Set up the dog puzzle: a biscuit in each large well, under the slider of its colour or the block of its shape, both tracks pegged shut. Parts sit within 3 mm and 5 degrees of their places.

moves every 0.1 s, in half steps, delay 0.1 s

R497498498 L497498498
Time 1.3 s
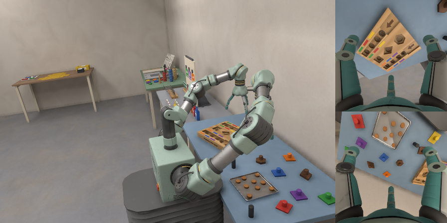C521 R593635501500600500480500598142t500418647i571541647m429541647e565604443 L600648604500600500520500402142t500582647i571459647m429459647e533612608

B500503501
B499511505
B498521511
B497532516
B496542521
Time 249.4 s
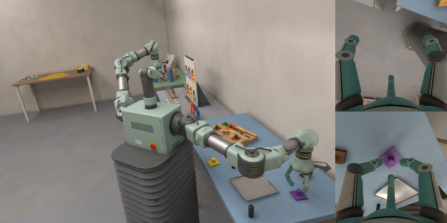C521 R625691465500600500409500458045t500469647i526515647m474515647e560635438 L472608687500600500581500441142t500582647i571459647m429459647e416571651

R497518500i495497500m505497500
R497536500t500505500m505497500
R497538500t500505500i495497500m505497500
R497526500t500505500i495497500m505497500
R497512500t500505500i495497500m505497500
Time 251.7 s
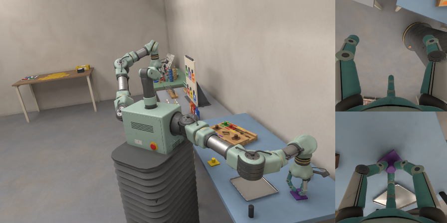C521 R625698466500600500409500459016t500483646i514508646m486508646e560638438 L472608687500600500581500441142t500582647i571459647m429459647e416571651

R488434519501496498500e501482498
R479424539501492498500e503478500
R464434571500488497500
R454452594500488497500
R448474612500488497500
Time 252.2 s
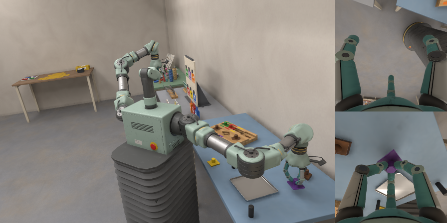C521 R621685474502600500411501454016t500483646i514508646m486508646e560634438 L472608687500600500581500441142t500582647i571459647m429459647e416571651

R447486616501488498500e533508523
R443494618501488498500e540512529
R444496616501490498500
R441498617501490498500
R444496616501488498500
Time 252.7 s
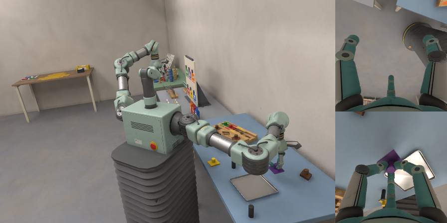C521 R610683498503600500415503447016t500483646i514508646m486508646e567635442 L472608687500600500581500441142t500582647i571459647m429459647e416571651

R444496616501488498500
R444496616501488498500
R443496618501488498500
R443496618502488497500
R444498616502488497500
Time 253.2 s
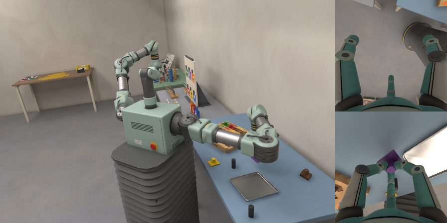C521 R598683525505600500421504439016t500483646i514508646m486508646e582631456 L472608687500600500581500441142t500582647i571459647m429459647e416571650

R444498616504490498500
R444496616503490500500e565462625
R444496616501490498500e559460638
R444496616501488498500e550464644
R444498616501488498500e539472648
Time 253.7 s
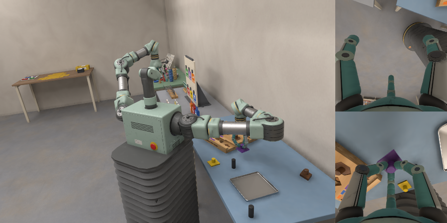C521 R584683555507600502427507432016t500483646i514508646m486508646e600621489 L472608687500600500581500441142t500582647i571459647m429459647e416571650

R444502616502488497500e528478649
R446506613502488497500
R454514594504488498500
R464520571503490500500
R479516539i486492492m514491492
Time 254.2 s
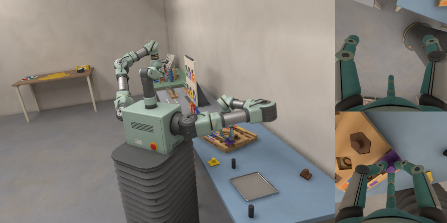C521 R574684578509600503434508426016t500483646i514508646m486508646e603618515 L472608688500600500581500441142t500582647i571459647m429459647e416571650

hold
R499500502
hold
hold
hold
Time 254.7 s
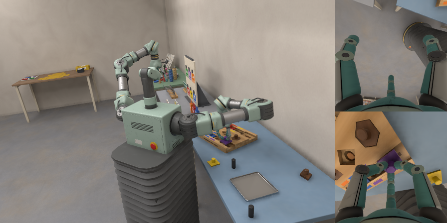C521 R571687584509600505435509424016t500483646i514508646m486507646e603620522 L472608687500600500581500441142t500582647i571459647m429459647e416571650

R498498499500498500500
R500500497
R500504497
R498506496501498498500
R497508495
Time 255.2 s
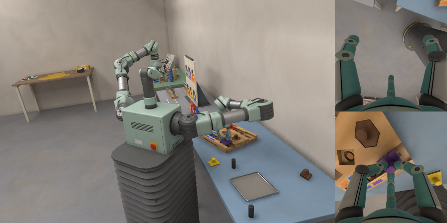C521 R571688584509600505436509424016t500483646i514508646m486507646e603620521 L472608687500600500581500441142t500582647i571459647m429459647e416571650

R494510495
R497510498496500505500
R500510500494500511500
R504508501493500512500
R504510501494500511500
